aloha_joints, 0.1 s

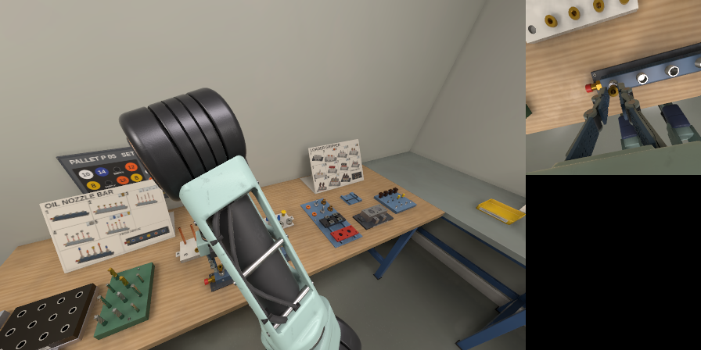R joints -39 27 -24 126 21 30 -1, 394 118 101, 0 0 -100, 0 -100 0, 19. Torso joints 405. Base. Camera 2 102 741, 77 -31 -55, -37 -93 0
[-0.676, 0.473, -0.413, 2.199, 0.365, 0.532, -0.017, 0.14, 0.405, 0.000, 0.000, 0.000]

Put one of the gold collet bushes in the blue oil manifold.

[-0.667, 0.484, -0.403, 2.200, 0.374, 0.519, -0.025, 0.00, 0.405, 0.000, 0.000, 0.000]
